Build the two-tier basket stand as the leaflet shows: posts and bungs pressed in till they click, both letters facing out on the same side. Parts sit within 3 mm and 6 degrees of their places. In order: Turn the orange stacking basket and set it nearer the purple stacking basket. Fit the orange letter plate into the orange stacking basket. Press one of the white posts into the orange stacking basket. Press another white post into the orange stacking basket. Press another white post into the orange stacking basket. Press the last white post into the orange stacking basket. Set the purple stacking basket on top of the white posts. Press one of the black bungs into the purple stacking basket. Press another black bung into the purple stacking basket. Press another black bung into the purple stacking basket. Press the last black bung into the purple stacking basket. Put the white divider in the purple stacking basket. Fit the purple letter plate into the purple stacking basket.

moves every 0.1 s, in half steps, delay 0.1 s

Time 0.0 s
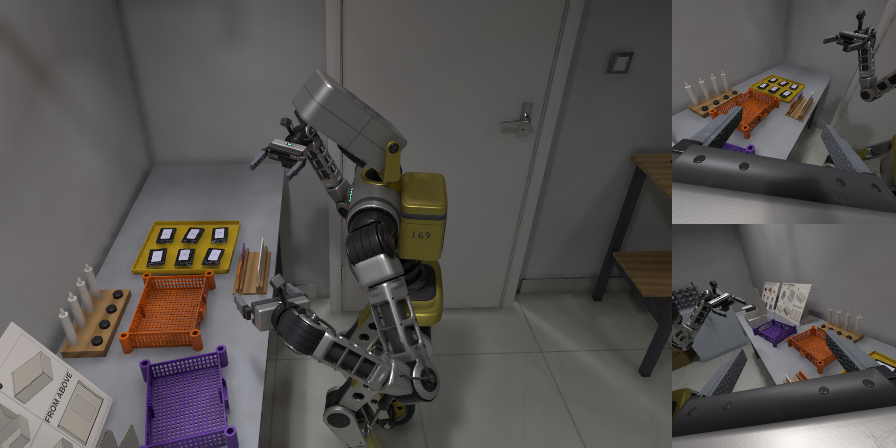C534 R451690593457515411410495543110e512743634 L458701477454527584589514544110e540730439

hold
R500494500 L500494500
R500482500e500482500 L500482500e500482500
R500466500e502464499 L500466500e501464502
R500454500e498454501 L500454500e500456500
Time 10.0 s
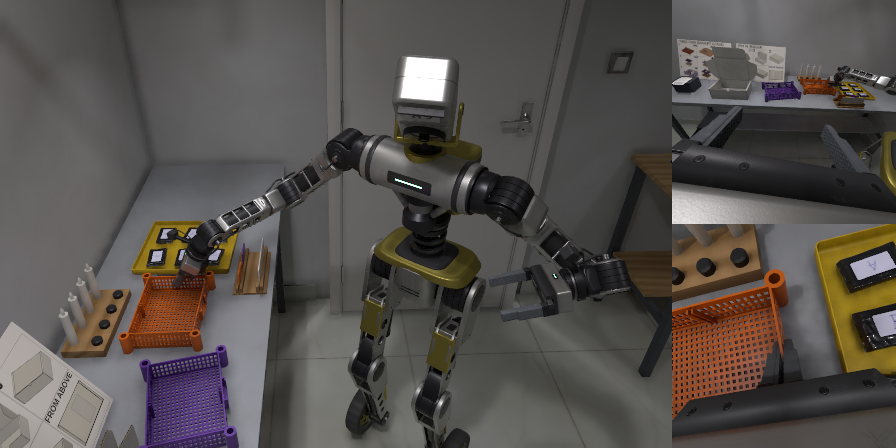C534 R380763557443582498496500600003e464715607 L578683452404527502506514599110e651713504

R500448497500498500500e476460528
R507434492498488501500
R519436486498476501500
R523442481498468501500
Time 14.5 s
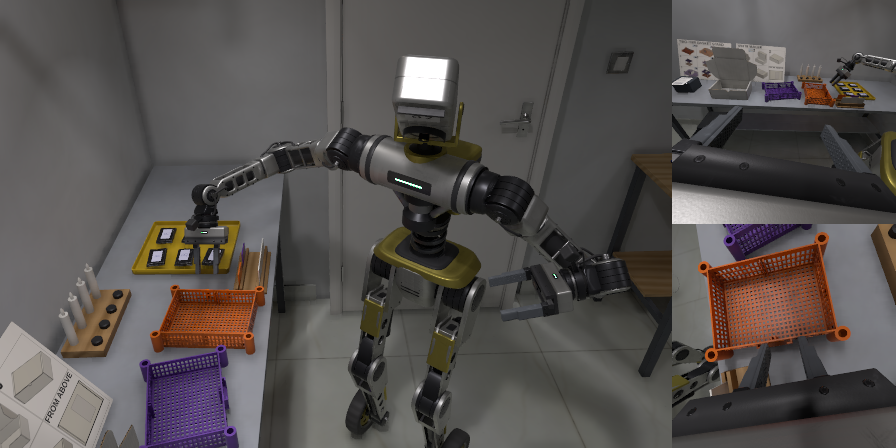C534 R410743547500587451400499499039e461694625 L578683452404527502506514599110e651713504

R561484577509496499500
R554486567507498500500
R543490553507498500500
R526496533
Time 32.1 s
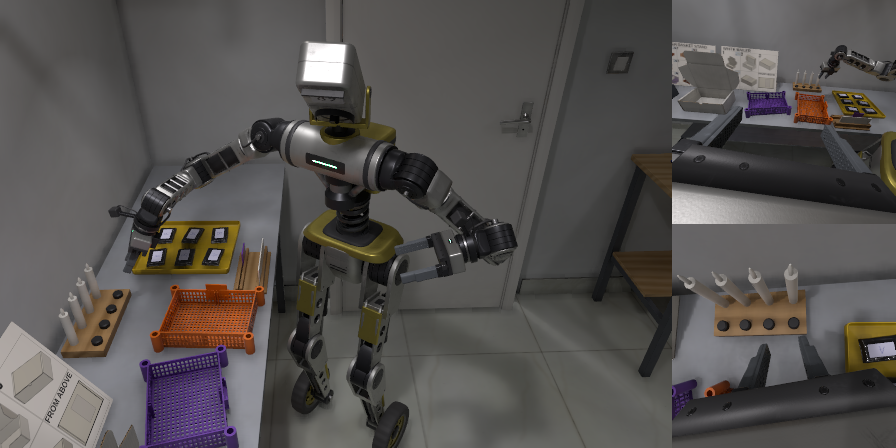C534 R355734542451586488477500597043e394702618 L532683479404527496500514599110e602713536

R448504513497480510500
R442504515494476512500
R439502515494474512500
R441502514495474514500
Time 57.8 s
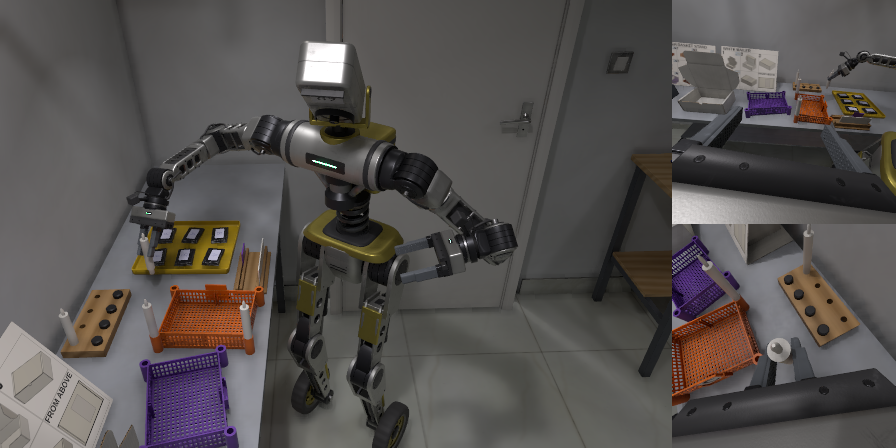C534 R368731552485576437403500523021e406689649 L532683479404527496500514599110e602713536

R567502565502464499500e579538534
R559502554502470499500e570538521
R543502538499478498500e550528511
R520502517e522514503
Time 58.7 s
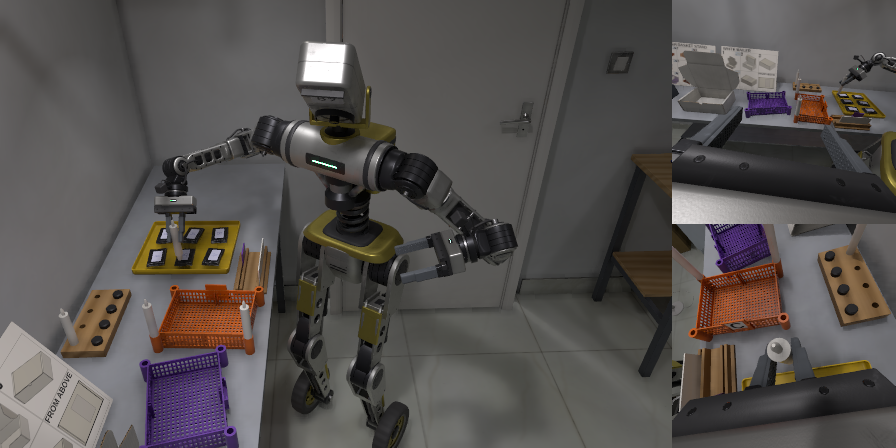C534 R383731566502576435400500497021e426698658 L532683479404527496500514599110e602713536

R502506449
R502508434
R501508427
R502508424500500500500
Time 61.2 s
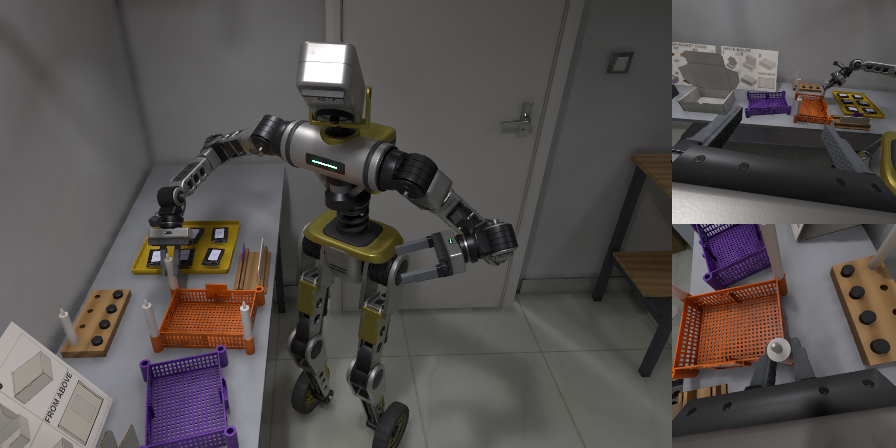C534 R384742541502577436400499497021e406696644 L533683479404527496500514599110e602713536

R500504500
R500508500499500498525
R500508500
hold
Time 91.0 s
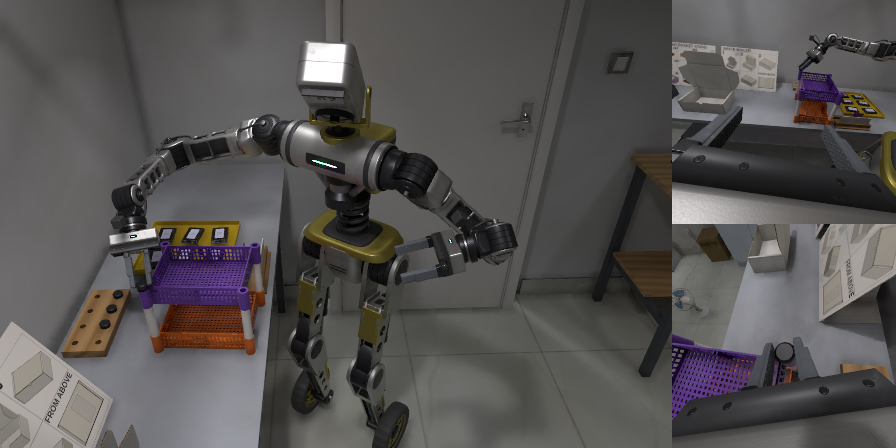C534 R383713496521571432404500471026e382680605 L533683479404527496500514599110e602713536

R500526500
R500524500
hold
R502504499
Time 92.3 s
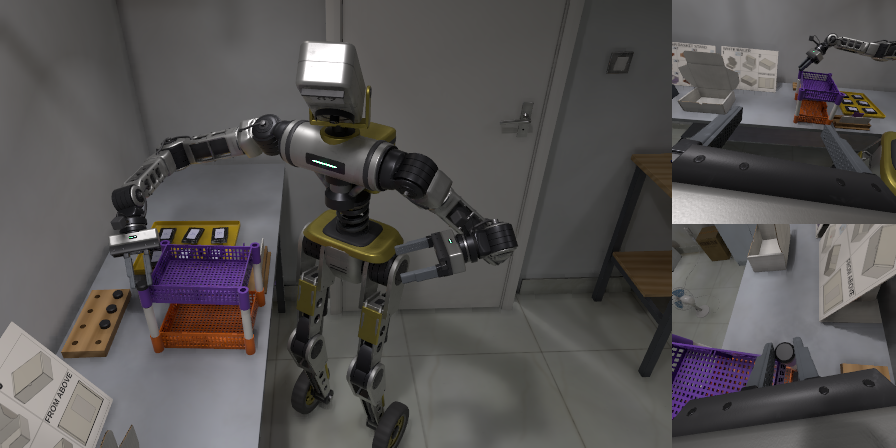C534 R383714496521571433404500471026e382680604 L533683479404527496500514599110e602713536

hold
hold
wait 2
R494476509
R485452521500502500503
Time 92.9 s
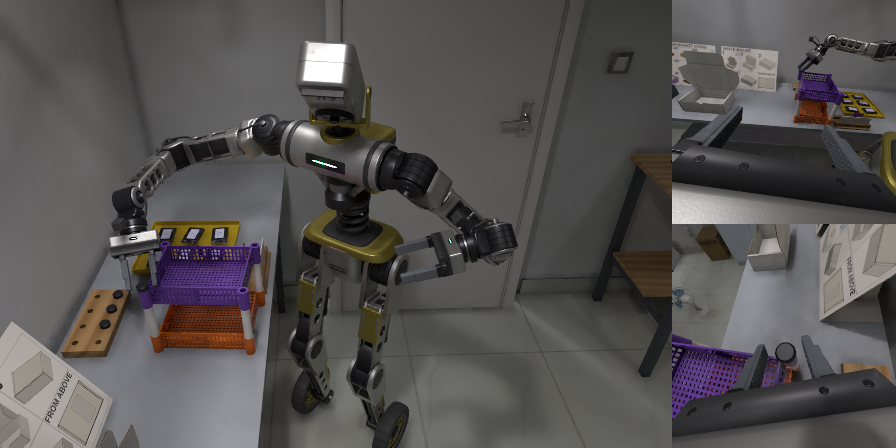C534 R383714496521571433404500470048e382681605 L533683479404527496500514599110e602713536

R456452535501506502500
R428472548503510500500
R416508551504512499500
R417540549504512499500
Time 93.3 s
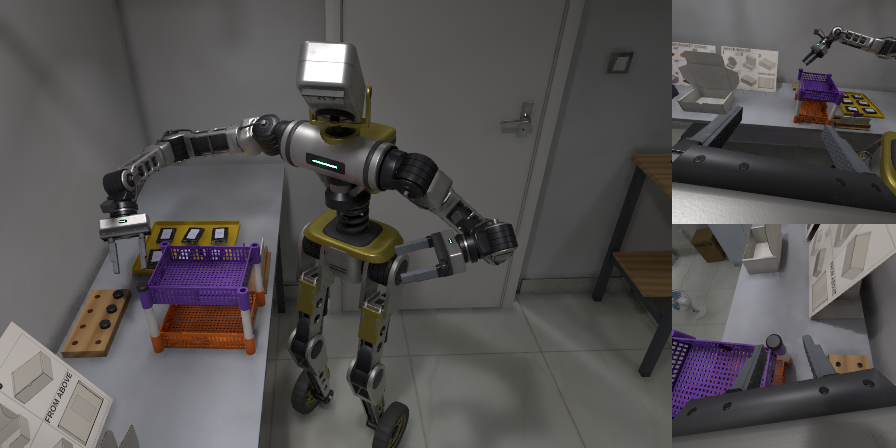C534 R374706503518572433403500475051e381676610 L533683479404527496500514599110e602713536

R423562544504512502500
R429572542504512502500
R437580539504512502500
R440584536504512502500
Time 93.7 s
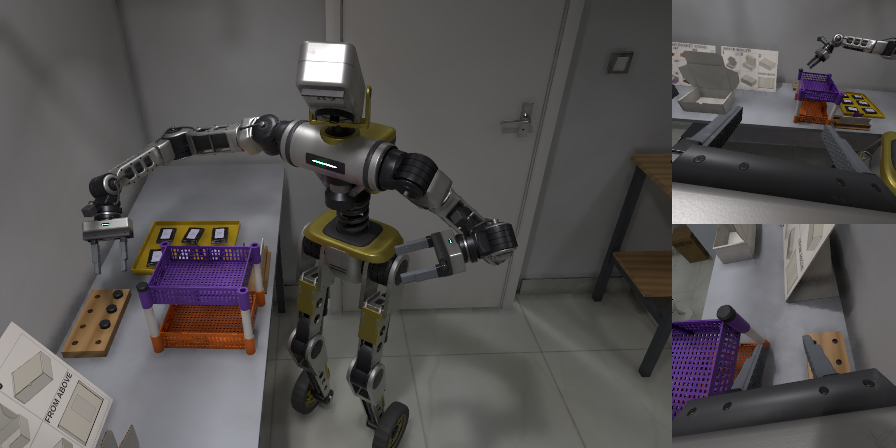C534 R357718514512574433401501484051e382677615 L533683479404527496500514599110e602713536

R446590532503512500500
R454592526503512500500
R469582518504510502500
R481564511504508502500
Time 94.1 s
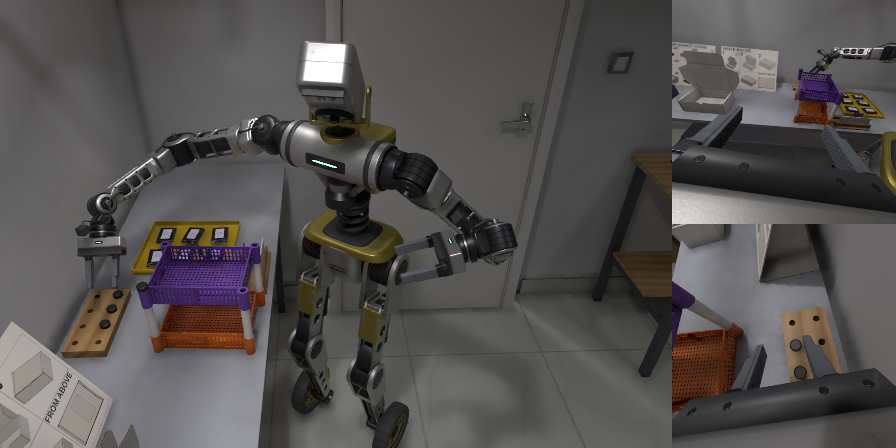C534 R345737521505575434400500492051e384682614 L533683479404527496500514599110e602713536

R492536506503506500500
R498512501
hold
hold
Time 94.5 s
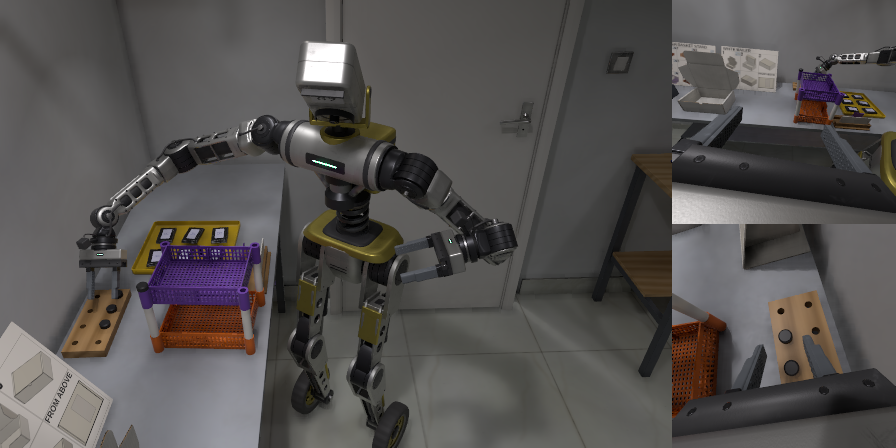C534 R343746522502577436400500497051e384685613 L533683479404527496500514599110e602713536

R499514486
R500532470
R503546460
R503550463
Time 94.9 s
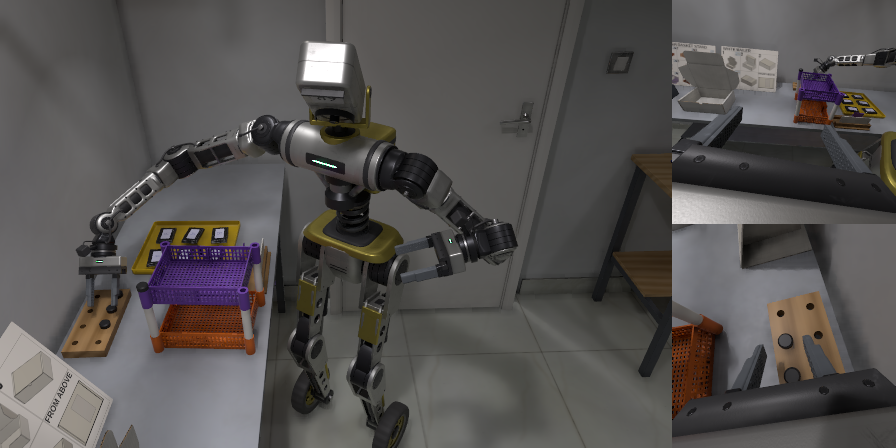C534 R343751518502577436400500496051e384688609 L533683479404527496500514599110e602713536

R502550472
R501542482
R501524492
hold
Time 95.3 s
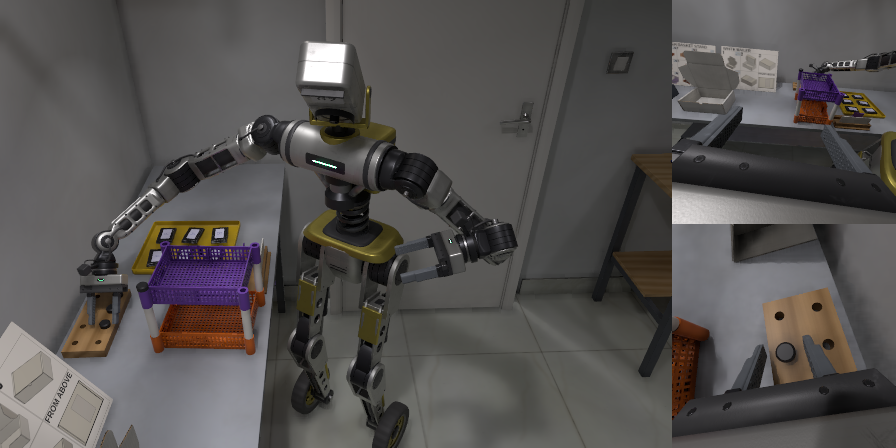C534 R343761512502577436400500496051e386694600 L532683479404527496500514599110e602713536

hold
R500500500500500500460
R500502500500500500460
R500500500500500500463
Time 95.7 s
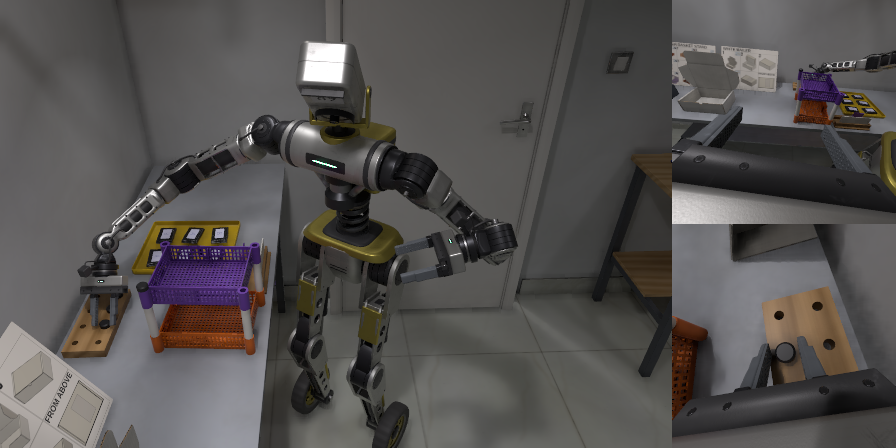C534 R343761512502577436400500497027e387695599 L533683479404527496500514599110e602713536

hold
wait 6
R497500500
hold
hold
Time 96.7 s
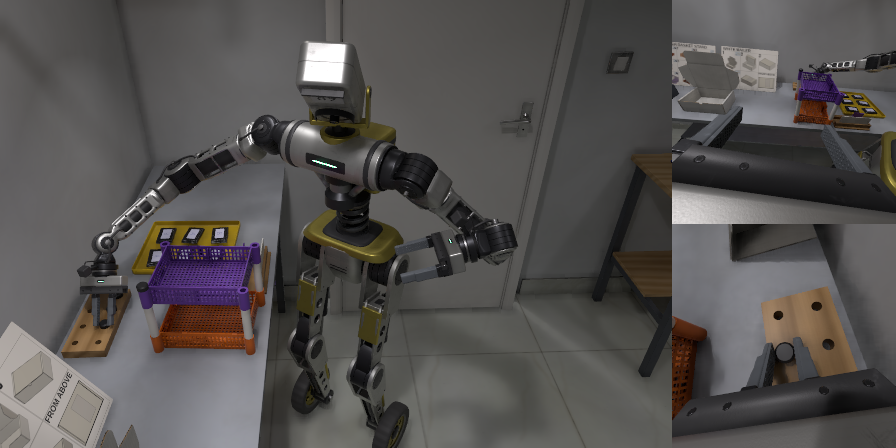C534 R343761512502577436400500497026e387695599 L533683479404527496500514599110e602713536

hold
R503476500
R506448501500498500500
R520424500500494500500
R538412497499490498500
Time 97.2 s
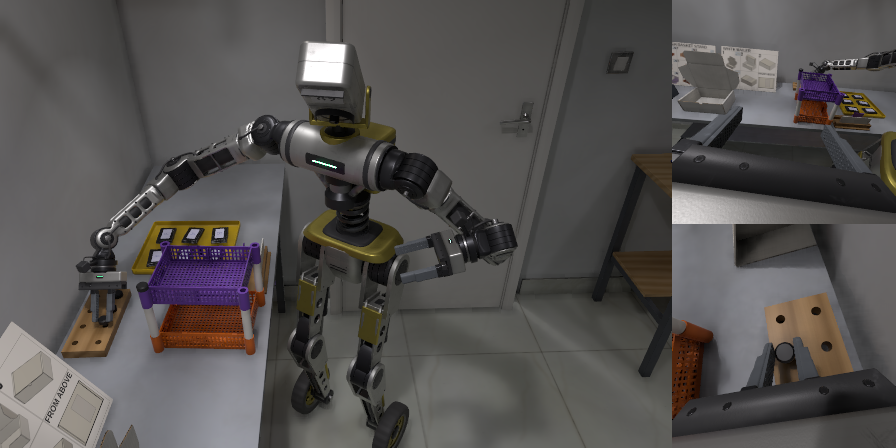C534 R343755512502577436400500496026e385692602 L532683479404527496500514599110e602713536

R546408499500488500500
R550408498500486500500
R552408499500486500500
R550408498499486498500
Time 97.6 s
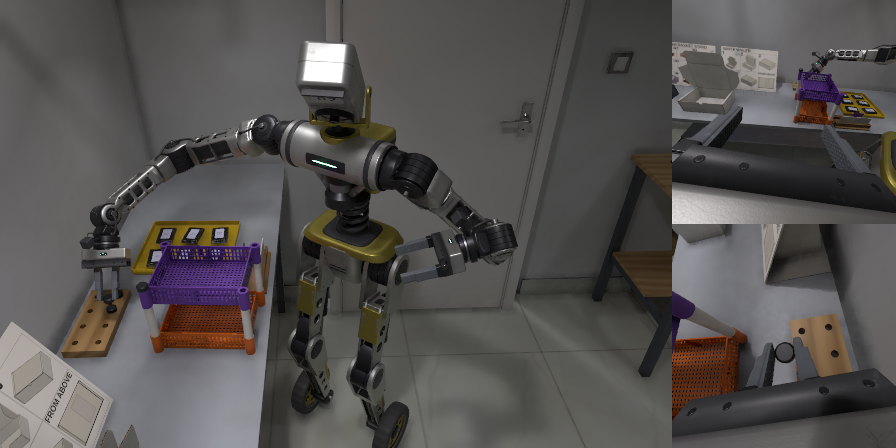C534 R353736512507577436401499488026e383683610 L533683479404527496500514599110e602713536

R550408498499486498500
R552408499502488499500e494466509
R556410499502488499500
R563416498499486498500
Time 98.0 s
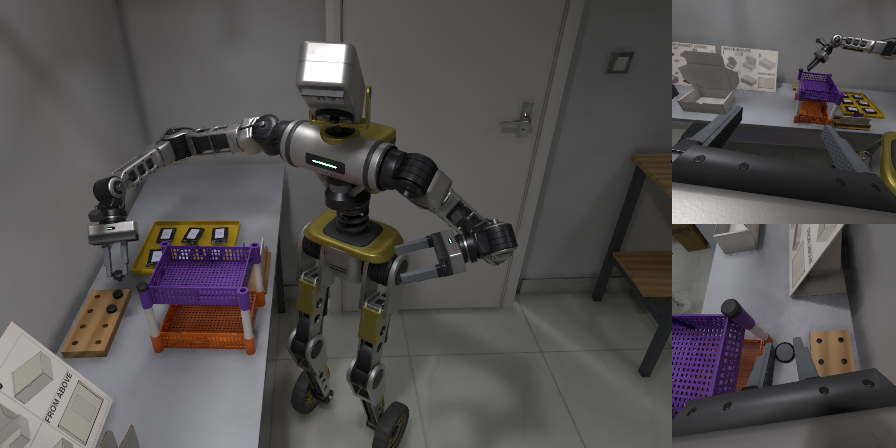C534 R364715512514577437402500478026e382676614 L532683479404527496500514599110e602713536

R573430499499484498500
R585444497500484500500
R596464496500486500500
R604482496500486500500
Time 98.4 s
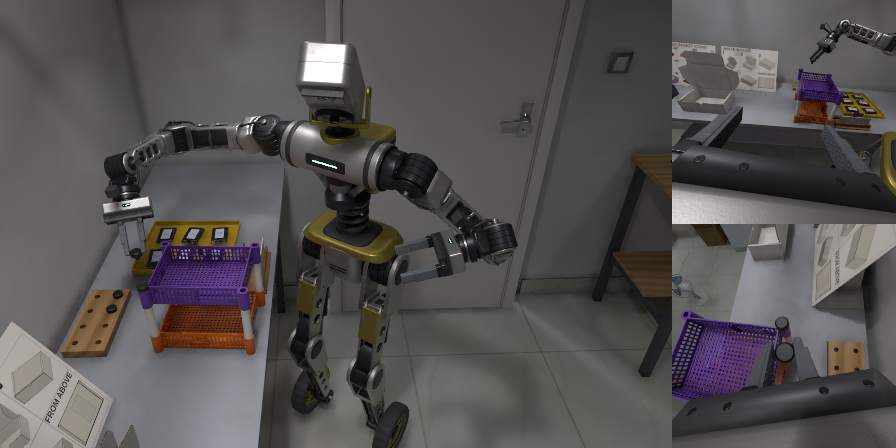C534 R380699512521577439405500468026e381672615 L532683479404527496500514599110e602713536

R605498498500486500500
R604508496499488498500
R605514495500488497500
R605518498502486499500
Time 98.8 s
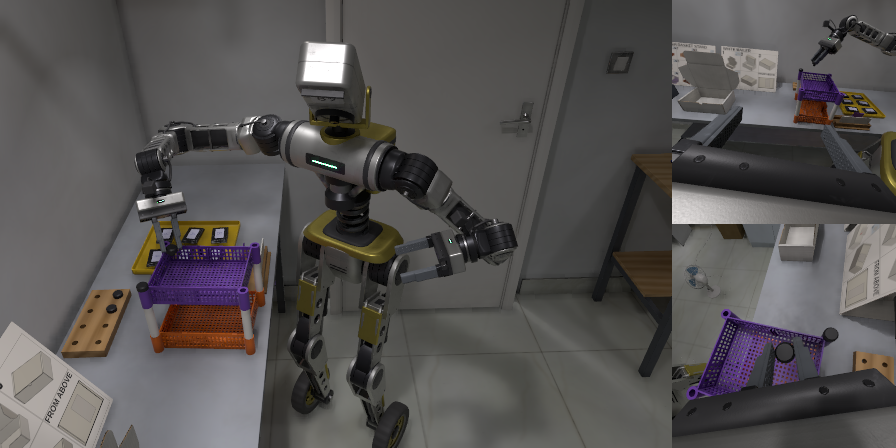C534 R403698511526576441409499459026e381672613 L533683479404527496500514599110e602713536

R605522498500486500500
R599524497500488500500e497514462
R585520497500490500500
R565514497500492500500
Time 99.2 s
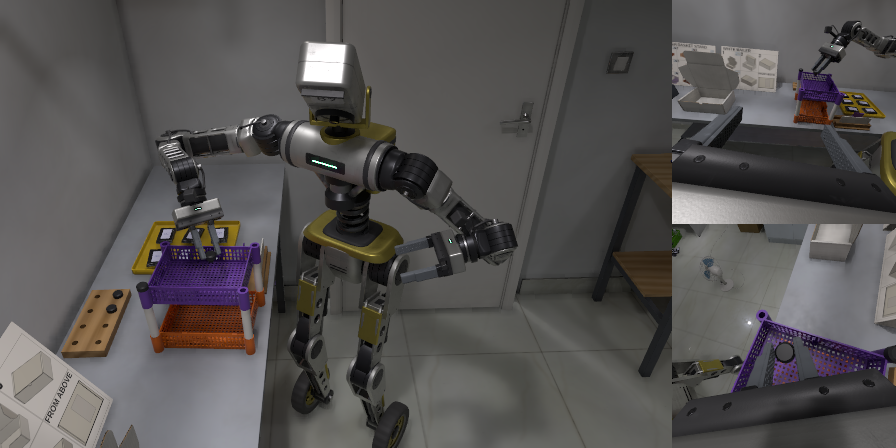C534 R426702510532577444413500450026e381676605 L533683479404527496500514599110e602713536

R534508500
R510502500499498498500
R501500502
hold
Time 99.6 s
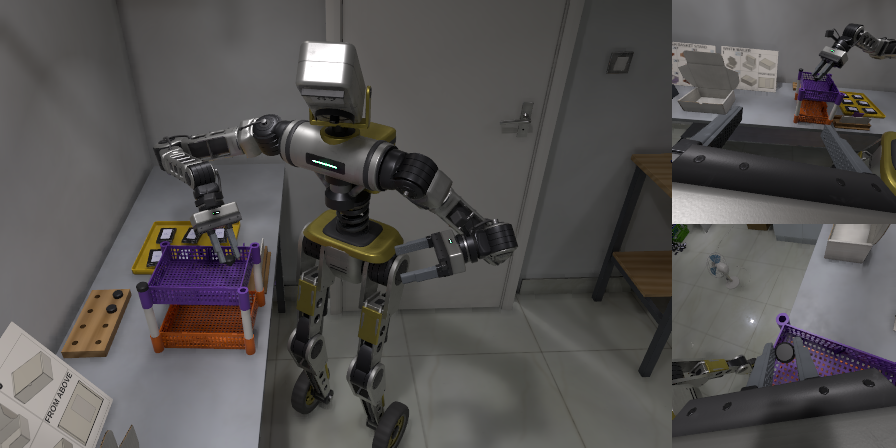C534 R435704510534576445415500447026e381678601 L533683479404527496500514599110e602713536

R500502497
R510506483
R521510465501500502500
R529512449
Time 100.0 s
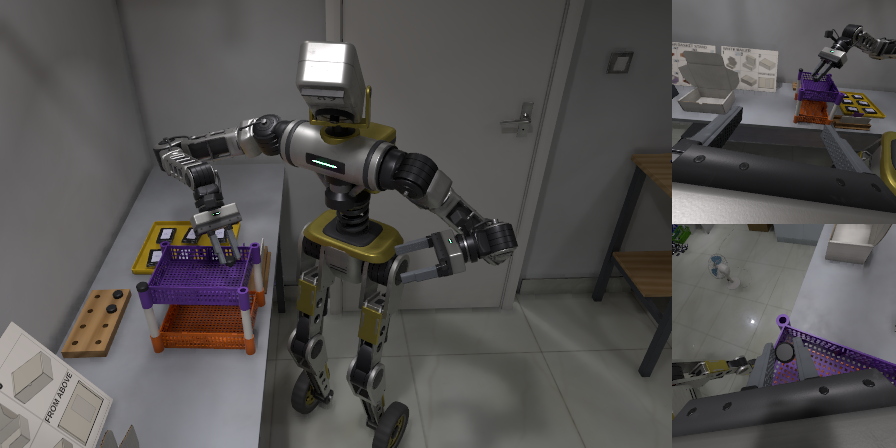C534 R436705509535576445415500447026e381679599 L533683479404527496500514599110e602713536

R533514444
R529518452
R523522463
R513526481
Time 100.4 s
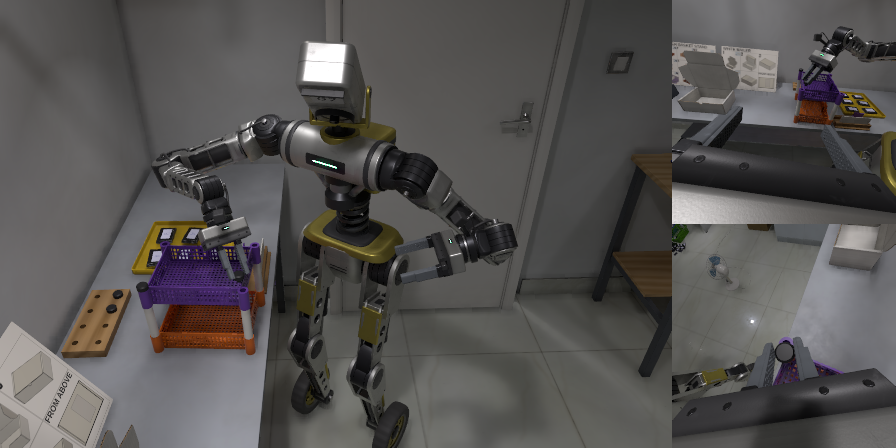C534 R443708497534577446415500447026e383683584 L533683479404527496500514599110e602713536

R502524493
R500514500
hold
R500504500501500502500
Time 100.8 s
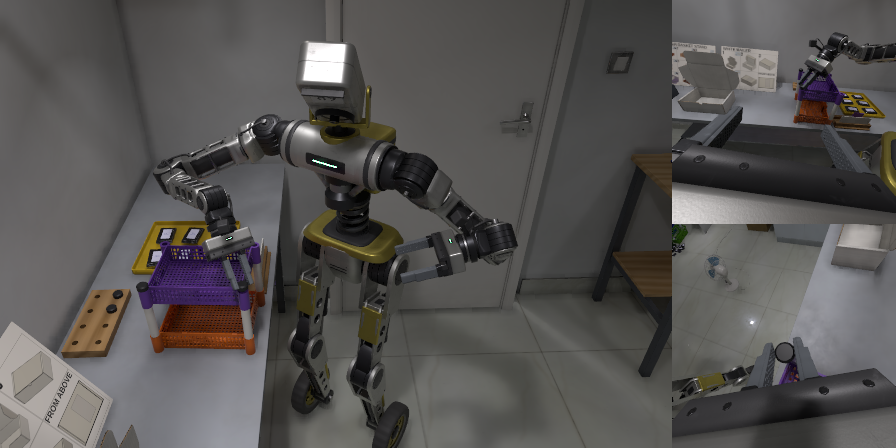C534 R444713495534576445415499447026e385686582 L533683479404527496500514599110e602713536

hold
hold
R500508500
R500516500
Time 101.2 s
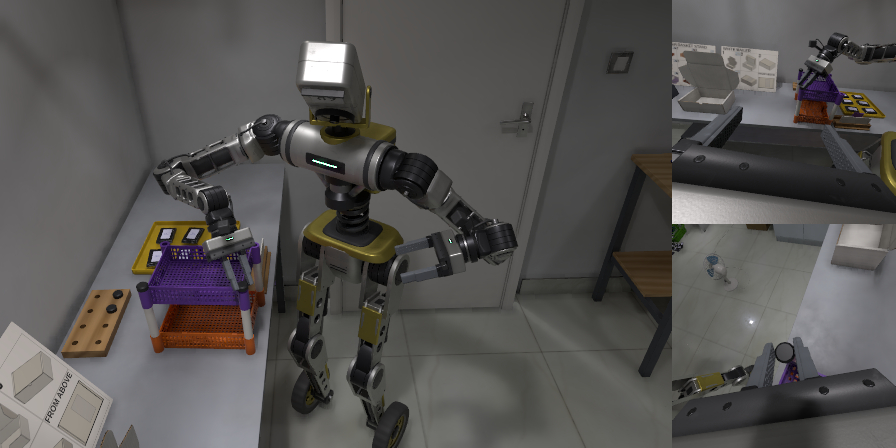C534 R444713495533577445415499447026e385686582 L533683479404527496500514599110e602713536

R500522500
R500526500
R500520500
hold
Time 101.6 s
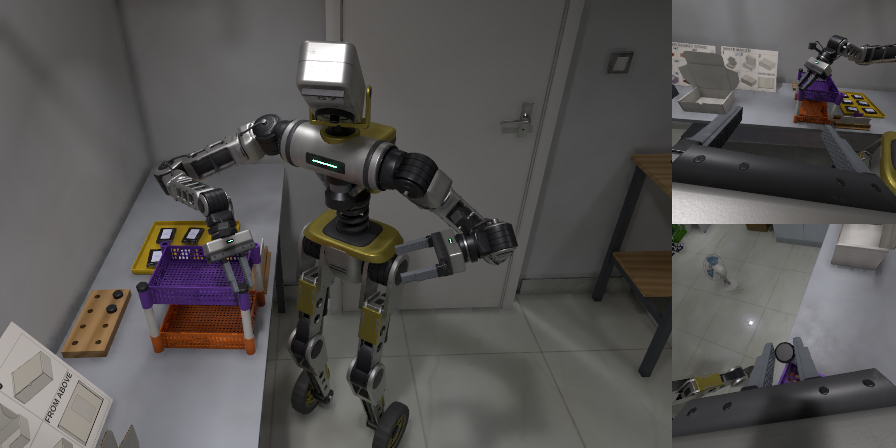C534 R444714495534576445415499447026e385687583 L533683479404527496500514599110e602713536

R500506500
R500492500
R500490500
R500490500
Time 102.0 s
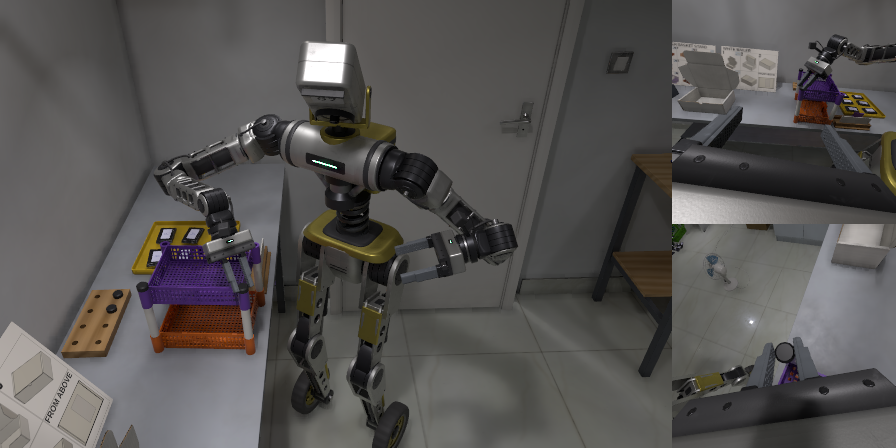C534 R444714495533577446415499447026e385687582 L533684479404527496500514599110e602713536

hold
hold
R500504500
R500510500500500500522
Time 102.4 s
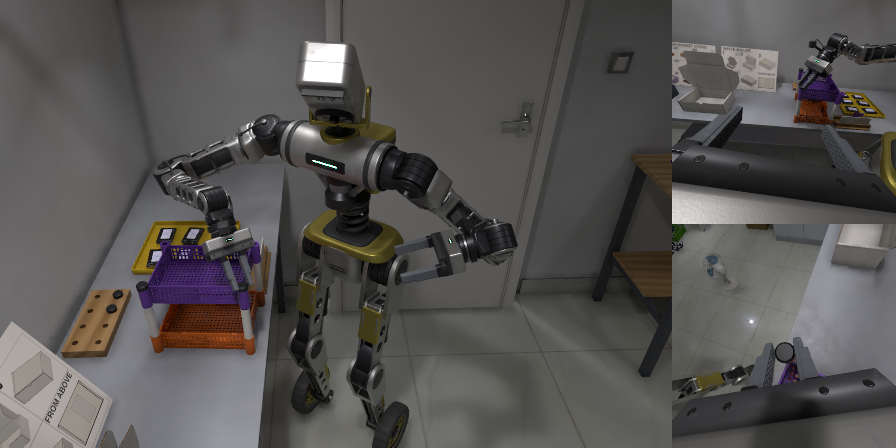C534 R444713495533577446415499447026e385686582 L532683479404527496500514599110e602713536

hold
hold
hold
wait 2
R493476508
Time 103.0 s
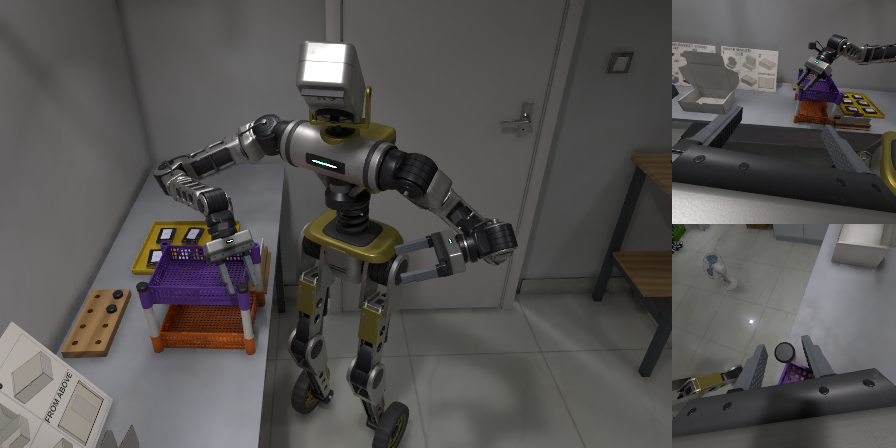C534 R444714495533577446415499447048e385687582 L533683479404527496500514599110e602713536

R480452517500502500500
R448454528500506500500
R419468535503510500503
R404474538503512500500
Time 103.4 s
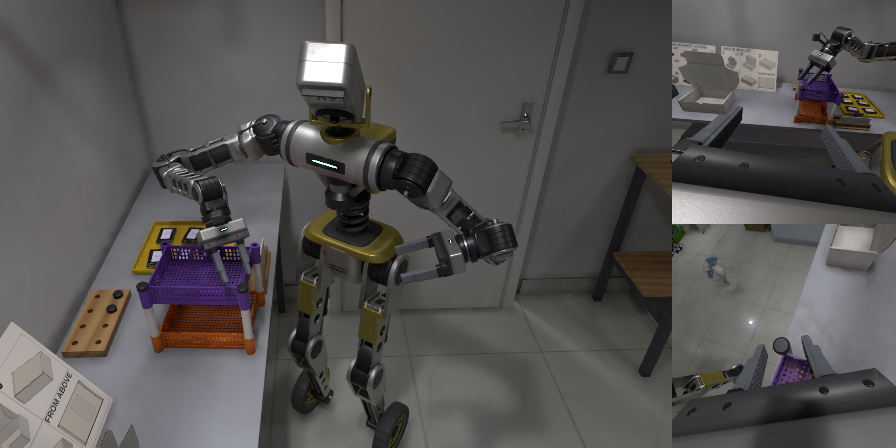C534 R439707498532577445414499449048e383683587 L533683479404527496500514599110e602713536

R401478538503512500500
R400484539503512500500e495464578
R400486539503512500500
R400488539503512500500
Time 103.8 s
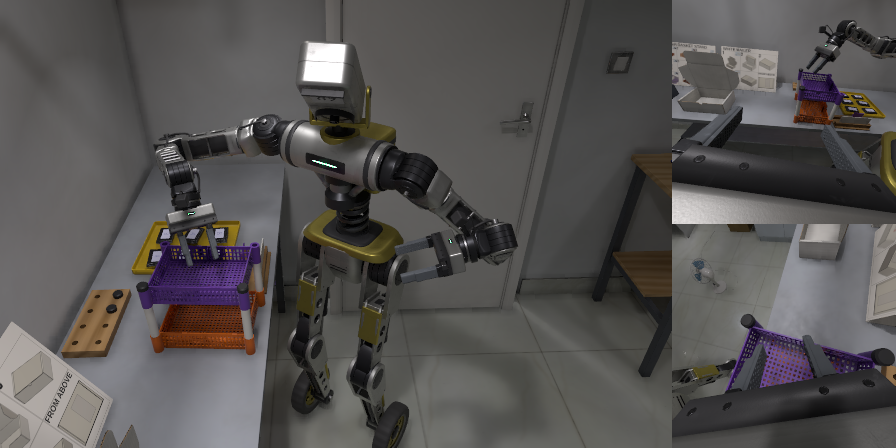C534 R417702507527578444410500457051e380675605 L533683479404527496500514599110e602713536

R399494542503512500500
R398498540501512502500
R400504539501514502500
R401518538503514500500
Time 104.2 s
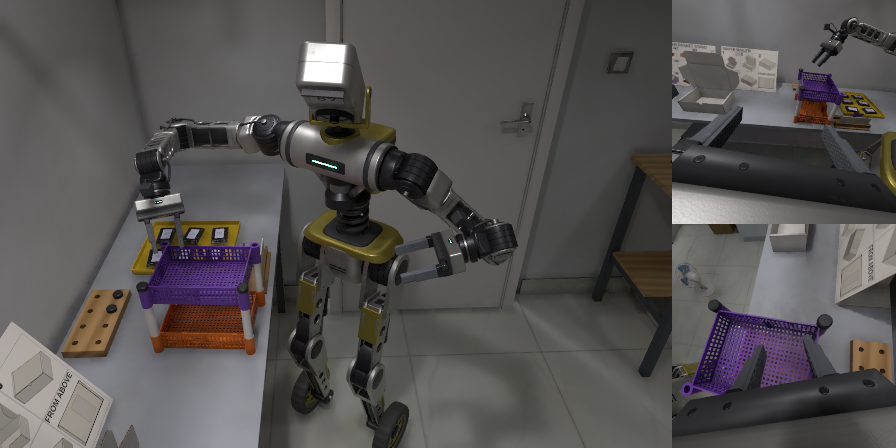C534 R394700516521579442406500465051e382670618 L533683479404527496500514599110e602713536

R404532538503514500500
R412550535503514500500
R419564532503514500500
R427574529503512500500
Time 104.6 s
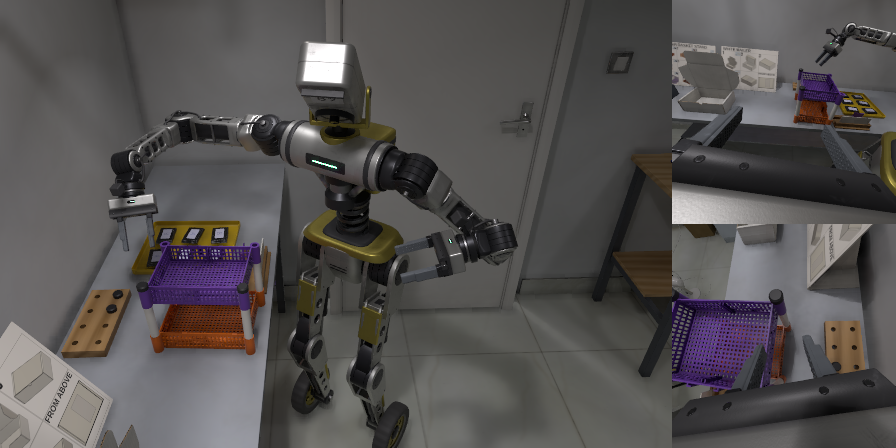C534 R373707524515580442403501475051e384668625 L533683479404527496500514599110e602713536

R432580525501512502500
R436584524501514502500
R437586526503514500500
R437586526503512500500
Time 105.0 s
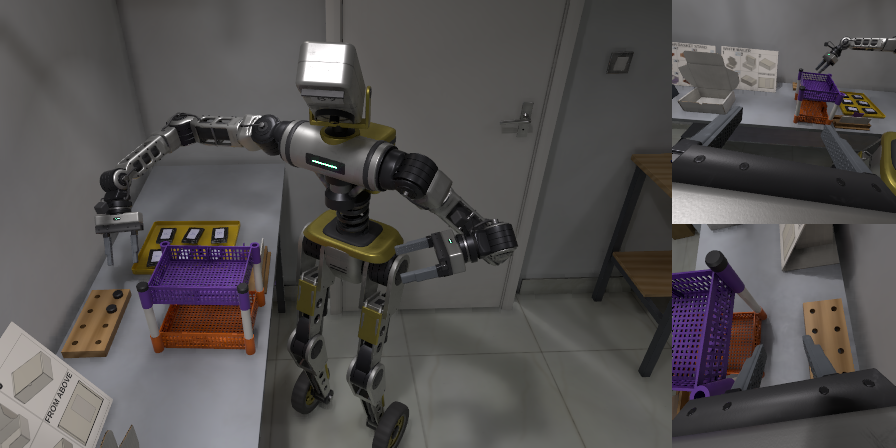C534 R358724530509581442401500485051e385670626 L533683479404527496500514599110e602713536

R439584525501512502500
R448572521501512502500
R459556515501510502500
R477532509
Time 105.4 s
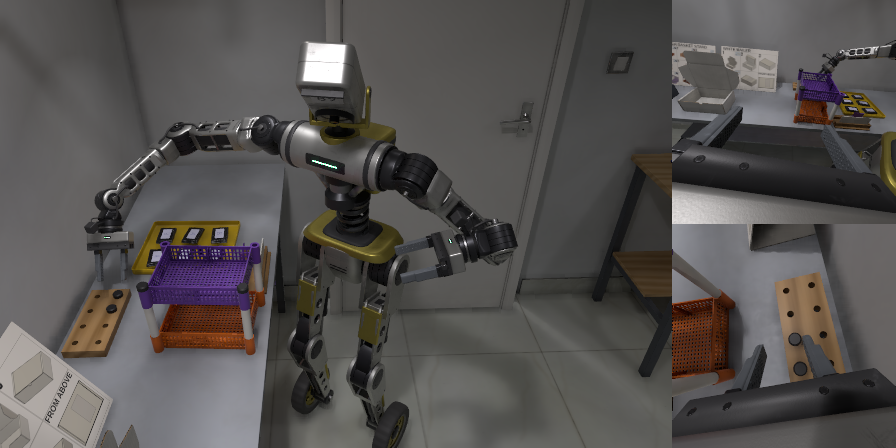C534 R345742535504582442400501494051e384677622 L532683479404527496500514599110e602713536

hold
hold
hold
hold
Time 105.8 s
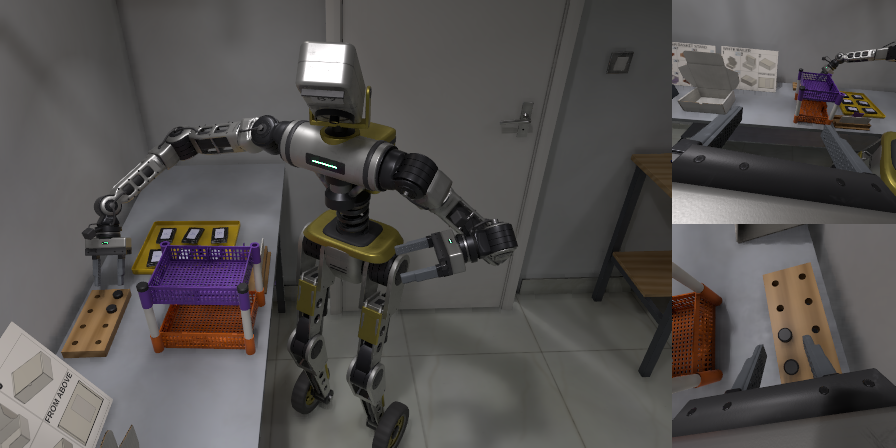C534 R342746536502582442400500496051e384679621 L533683479404527496500514599110e602713536

hold
R501516487
R501534474
R502546466
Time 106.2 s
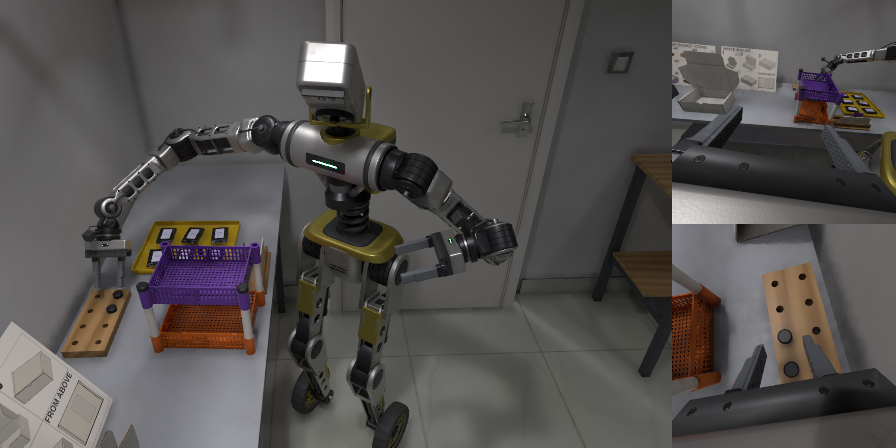C534 R342749535502582442400500496051e384679620 L533683479404527496500514599110e602713536

R502550466
R503550473e500524463
R500542483
R499524491
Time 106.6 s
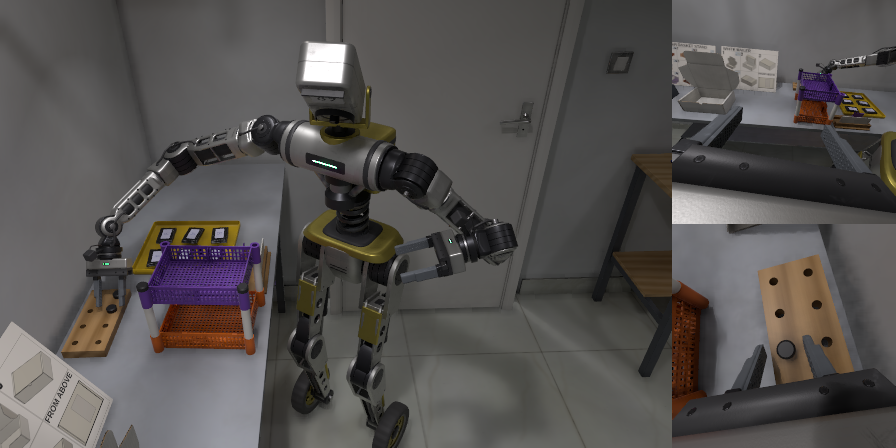C534 R343759528503582443400500496051e384686611 L533683479404527496500514599110e602713536

R502508499502502499500
hold
R500498500500500500460
R500500500500500500460
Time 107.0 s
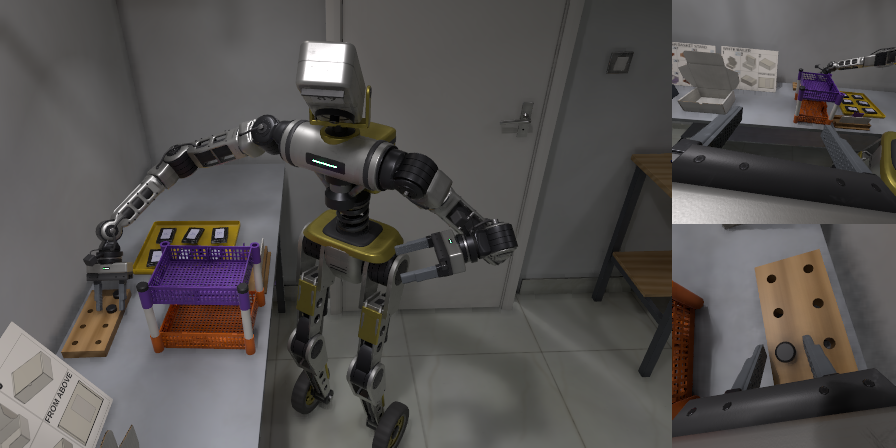C534 R343761528502582443400501497051e384688609 L533683479404527496500514599110e602713536

R500502500500500500460
hold
hold
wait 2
R500500500e507518502
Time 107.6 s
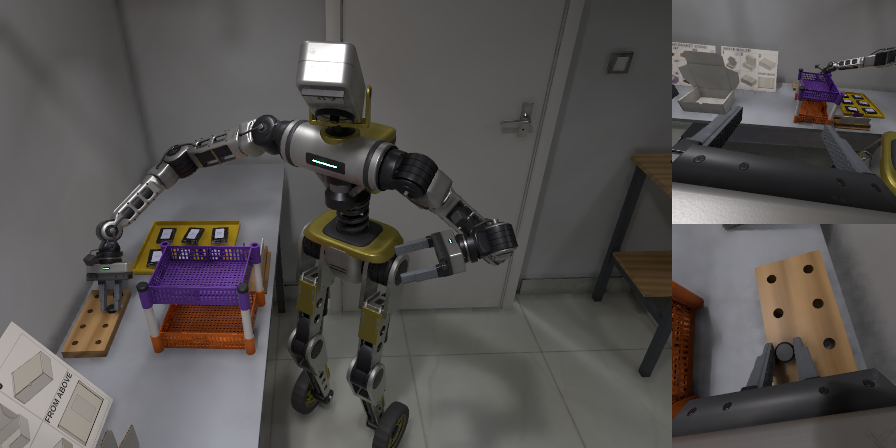C534 R343761528502582443400500497026e384688609 L533683479404527496500514599110e602713536

Re511526505
Re511526505
Re511526502
Re514528499
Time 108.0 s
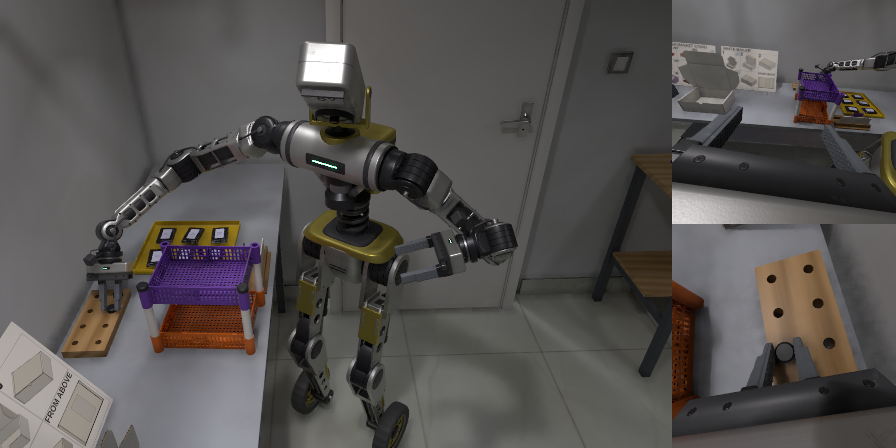C534 R343761528502582443400500496026e386692610 L533683479404527496500514599110e602713536

Re513528498
Re515528497
Re516528495
Re517530493
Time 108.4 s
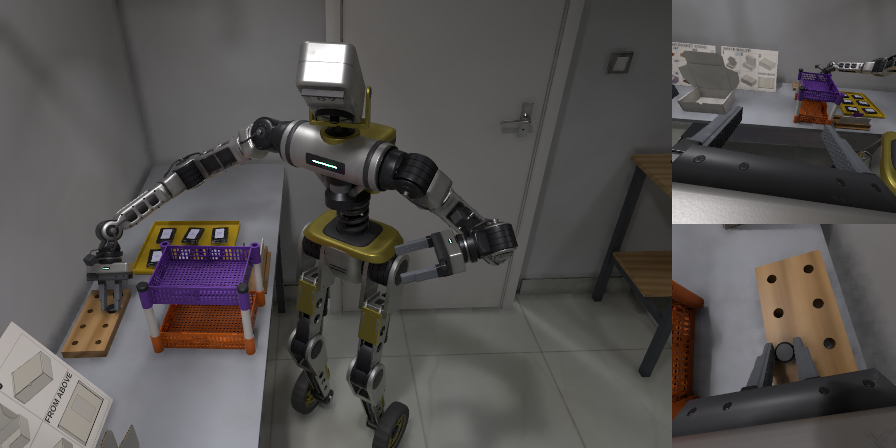C534 R343761527502582443400501496026e389698610 L533683479404527496500514599110e602713536

Re517532490
Re514524492
R500502500
hold
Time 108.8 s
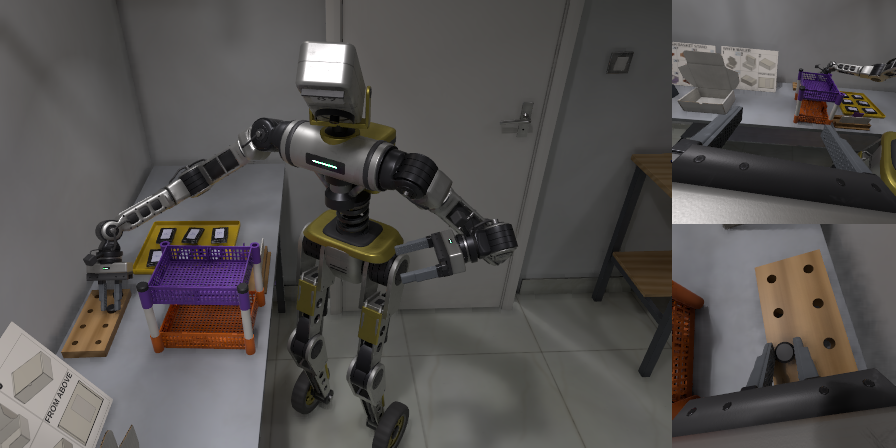C534 R343761528502582443400501496026e393704608 L533683479404527496500514599110e602713536

hold
R501474502
R506444505500498500500
R525426521500494500500
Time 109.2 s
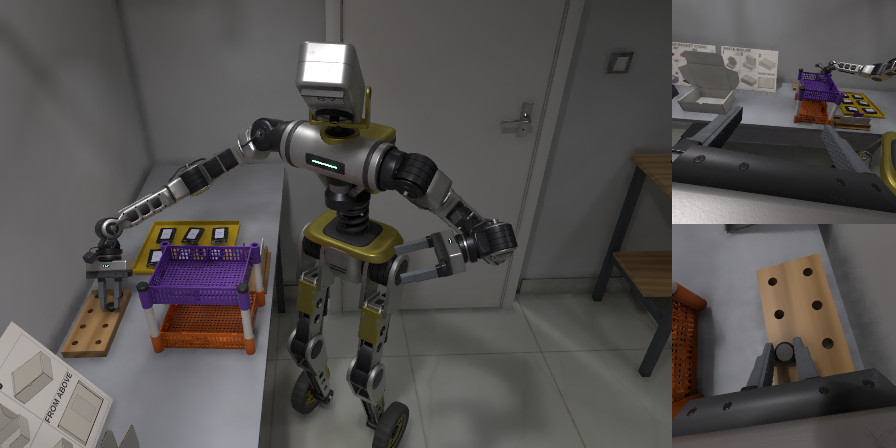C534 R343757528502582443400500497026e393704609 L532683479404527496500514599110e602713536

R547422540500490500500
R557420548500488500500e501450583
R559420546499488498500
R559424544499488498500
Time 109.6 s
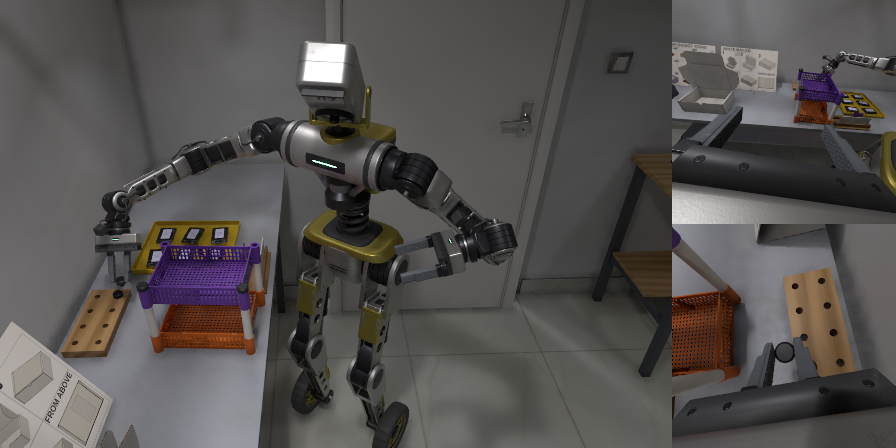C534 R353740536505582443401499490026e391694624 L532683479404527496500514599110e602713536

R557428540500486497500e511452556
R557428540500486497500e524490547
R555428544500488500500e531514539
R554426547500490500500
